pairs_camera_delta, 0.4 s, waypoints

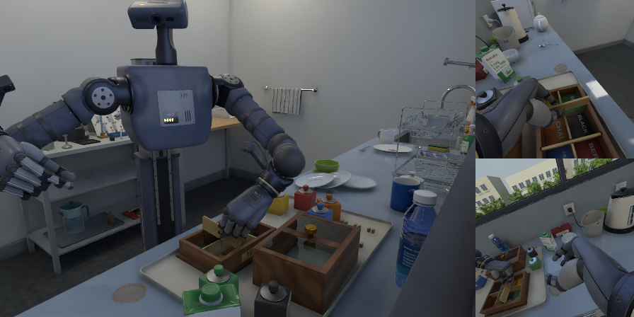R -306 39 574, 77 48 43, 36 23 -90, 18, tips 15 24 124, 15 70 125, 6 44 75, -10 40 66, -21 39 60. L -29 173 751, -38 78 49, 58 -21 79, 0, tips 15 -38 123, 17 -53 125, 7 -45 63, -10 -43 56, -22 -42 51. Base. Camera 431, 0 -97 -26

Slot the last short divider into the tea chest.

R: position x=+0 y=+0 z=+0 grip=+1 thumb thumb_x=+0 thumb_y=+0 thumb_z=+0 index index_x=-1 index_y=+0 index_z=+0 middle middle_x=+0 middle_y=+0 middle_z=+0 ring ring_x=+0 ring_y=+0 ring_z=+0 little little_x=+0 little_y=-1 little_z=+0 | L: position x=+1 y=+4 z=+1 rotation rx=-2.6 ry=+0.8 rz=-2.9 grip=+1 thumb thumb_x=+1 thumb_y=-6 thumb_z=-2 index index_x=+1 index_y=+7 index_z=-3 middle middle_x=+0 middle_y=+0 middle_z=+0 ring ring_x=+0 ring_y=+0 ring_z=+0 little little_x=+1 little_y=+1 little_z=+0 | base forward=+0 left=+0 turn_left=+0.0
